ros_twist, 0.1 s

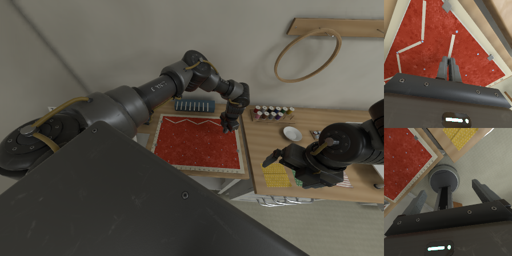R 354 -156 1108, 0 0 -100, 0 -100 0, 110. L 576 88 865, 0 0 -100, -55 -84 0, 6. Base. Head 32 56. Camera 110 36 1520, 47 30 -83, 53 -85 0

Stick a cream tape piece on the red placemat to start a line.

right_twist: {linear: {x: 0.000, y: 0.000, z: 0.000}, angular: {x: 0.00, y: 0.00, z: 0.00}}
right_gripper: {position: 0.110}
left_twist: {linear: {x: -0.006, y: -0.007, z: -0.025}, angular: {x: 0.01, y: -0.01, z: -0.04}}
left_gripper: {position: 0.007}
cmd_vel: {linear: {x: 0.000, y: 0.000}, angular: {z: 0.00}}
head: {pan: 0.00, tilt: 0.00}
